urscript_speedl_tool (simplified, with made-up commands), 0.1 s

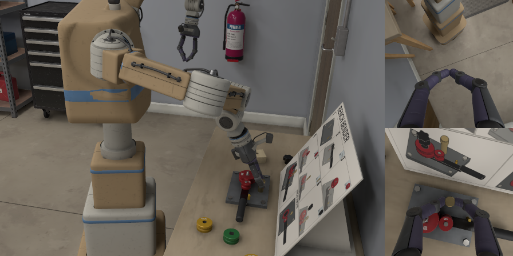R 217 693 1075, 45 89 -2, -3 0 -100, 12, tips 0 -13 144, 0 16 145. L -19 533 1812, -13 97 -21, -86 -1 52, 0, tips 0 8 145, 0 -5 146. Base. Camera 1599, 1 43 90, 100 -1 0

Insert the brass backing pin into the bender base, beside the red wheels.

right: speedl(in_tool([-0.008, -0.005, 0.013, 0.00, 0.00, 0.00]), a=5)
right: rq_move(255)
right: set_thumb([0.000, 0.000, 0.000])
right: set_index([0.000, 0.000, 0.000])
left: speedl(in_tool([0.000, 0.000, 0.000, 0.00, 0.00, 0.00]), a=5)
left: rq_move(255)
left: set_thumb([0.000, 0.000, 0.000])
left: set_index([0.000, 0.000, 0.000])
set_base([0.000, 0.000, 0.00])
